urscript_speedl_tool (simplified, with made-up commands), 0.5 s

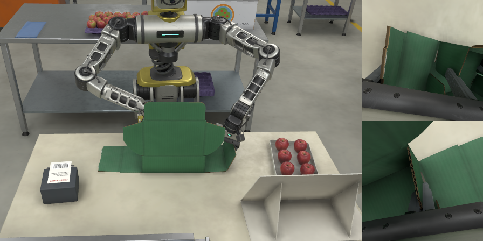R -112 1044 1226, -6 92 -39, -99 -1 14, 3. L 174 1018 1240, -38 90 -19, -92 -40 -4, 102. Base. Camera 1062, 2 57 82, 100 -3 0

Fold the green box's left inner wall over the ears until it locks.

right: speedl(in_tool([-0.001, 0.000, 0.000, 0.00, 0.00, 0.00]), a=5)
right: rq_move(255)
left: speedl(in_tool([0.012, 0.104, -0.062, -0.17, 0.00, -0.03]), a=5)
left: rq_move(24)
set_base([0.000, 0.000, 0.000])
